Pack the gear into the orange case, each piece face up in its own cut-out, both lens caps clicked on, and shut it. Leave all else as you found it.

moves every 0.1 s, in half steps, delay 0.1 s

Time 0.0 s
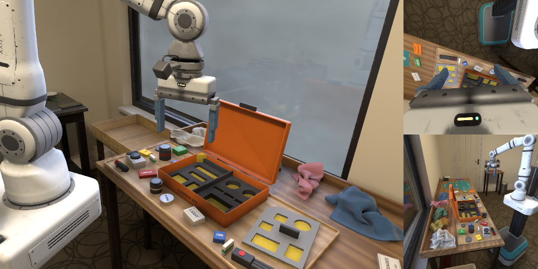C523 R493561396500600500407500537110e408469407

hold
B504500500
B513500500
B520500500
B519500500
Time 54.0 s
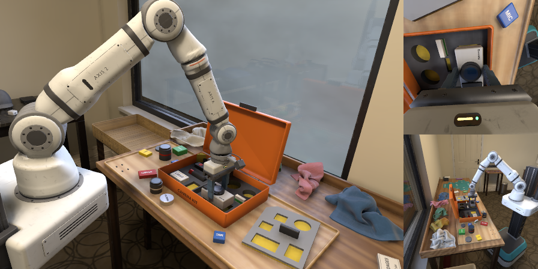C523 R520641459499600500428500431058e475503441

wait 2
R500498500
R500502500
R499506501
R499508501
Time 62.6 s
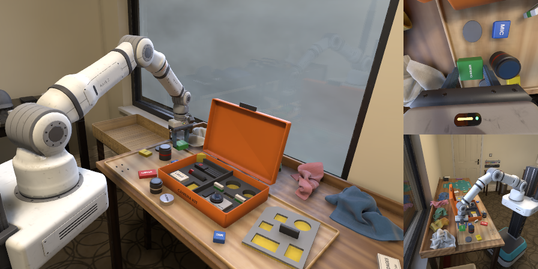C523 R480642561500600500423500436057e447530497

R523418396500498500500
R525430387499496501500
R527456383
R527480383
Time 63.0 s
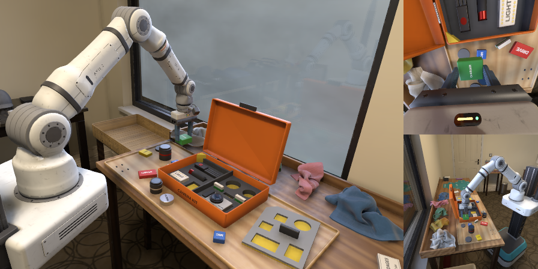C523 R486626539500600500425500434057e448509482

R527494383500498500500
R525498384500496500500
R524498383499496499500
R525502384499496499500
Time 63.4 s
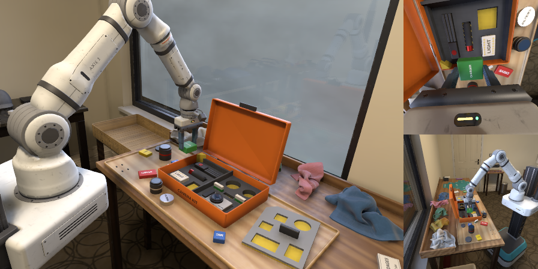C523 R491625514500600501426500433057e451499469

R525512387
R523526396499498501500
R518550419
R513570444499498499500
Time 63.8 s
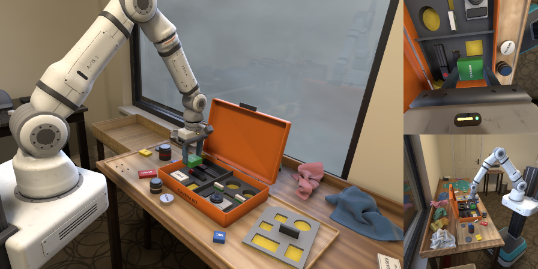C523 R497629491499600500427500432057e455494458

R506578470499498499500
R501570490
R499548499
R500526500
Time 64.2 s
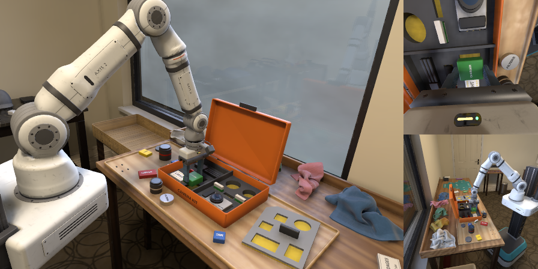C523 R498644486500600500428499431057e464502459

hold
hold
hold
hold
hold
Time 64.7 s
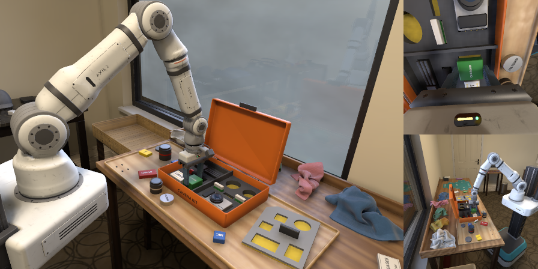C523 R498646486500600500428500431057e466505461

R500500500
R501504501
R501508501
R500510500
R500510500
R500508500
